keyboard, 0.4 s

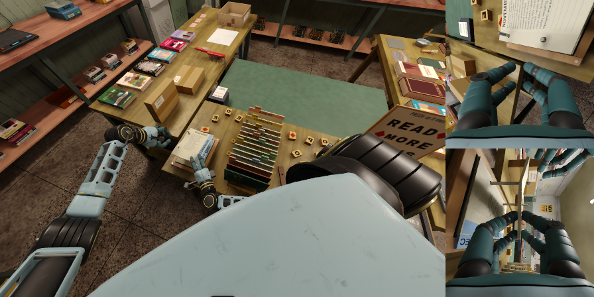R -127 638 311, -40 10 91, -5 -99 9, 1, tips 18 -9 130, 19 9 131, -19 8 131, -19 -9 130. L -274 590 402, 33 80 51, -14 57 -81, 11, tips 19 13 131, 19 -14 131, -19 -14 131, -19 14 131. Base. Head -30 60. Camera 739, 0 87 50, 100 0 0

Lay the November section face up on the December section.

R> f27 k12 l5 z6 thumb 0 -3 0 index 0 2 0 middle 0 3 0 ring 0 -3 0
